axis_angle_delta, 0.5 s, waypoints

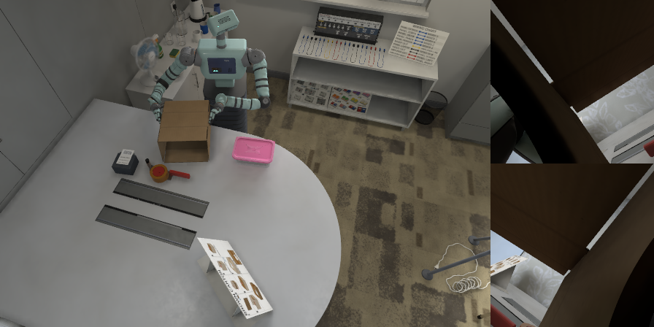R 505 -361 1224, 76 36 -53, 57 2 82, 45, tips 8 1 105, 14 80 106, 5 37 63. L 495 -52 1222, 79 -30 -53, -57 -3 -82, 45, tips 15 -1 105, 12 -80 105, 5 -36 62. Base. Camera 1872 239 2758, -57 -3 -82, -3 100 -2

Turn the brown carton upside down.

right position: 0.2 1.5 -0.6; rotation: -0.99 0.02 0.11 5.1; gripper: 2.7; thumb: 1.4 0.1 0.0; index: 0.3 -1.0 0.0; middle: 0.0 0.0 0.0
left position: 0.1 0.5 -0.5; rotation: -0.99 0.00 -0.12 4.3; gripper: 4.1; thumb: -0.2 -0.2 0.0; index: 0.1 0.4 0.1; middle: 0.0 0.0 -0.3
base: 0.0 0.0 0.0
